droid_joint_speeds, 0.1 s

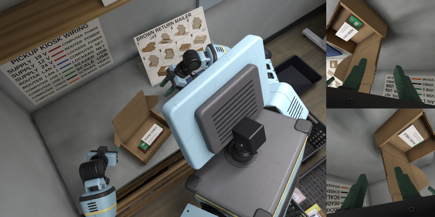R joints 60 61 -44 114 80 -61 -7, 497 -237 1008, 40 53 -75, -77 64 4, 50. L joints 65 39 -41 102 76 -75 -17, 536 140 1014, 28 -59 -75, 89 46 -4, 50. Torso joints 483. Base. Camera 67 326 2134, 30 -37 -88, -84 -53 -6

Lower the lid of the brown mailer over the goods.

[-0.09, -0.29, 0.18, -0.94, 1.08, -0.14, -1.85, 0.54, 0.05, -0.29, 0.14, -1.02, 0.81, -0.12, -1.60, 0.54, 0.000, 0.000, 0.000, 0.00]
